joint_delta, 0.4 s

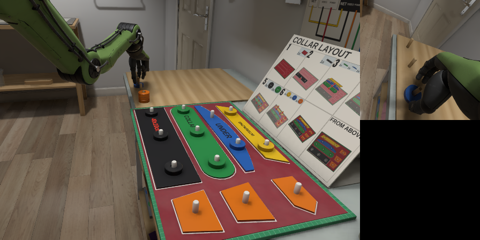R joints 36 -3 69 -68 -4, 678 -125 46, 0 0 -100, 100 8 0, 49, tips 16 15 124, 24 79 126, 6 78 125, -10 40 66. Torso joints 712. Base. Camera -275 -618 397, 85 27 -45, 32 -95 3

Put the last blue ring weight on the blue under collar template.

R493502465542500501t500500500r500500499 B500500500
